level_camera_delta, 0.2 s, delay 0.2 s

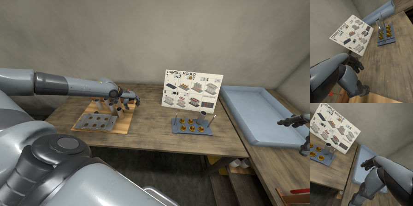R 504 349 182, 1 100 -1, 32 1 95, 96, tips 17 -13 122, 29 106 123, 6 107 125, -18 107 121. L -148 497 476, 1 100 0, -83 1 -56, 49, tips 17 -14 123, 27 -79 125, 6 -80 125, -13 -40 66. Base. Head 27 45. Camera 647, 0 70 71, 100 0 0

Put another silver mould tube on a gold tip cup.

R500500500t500500500i500500500m500500500r500500500 L414509509499500501501t500500500i500500500r500500500 B500500500
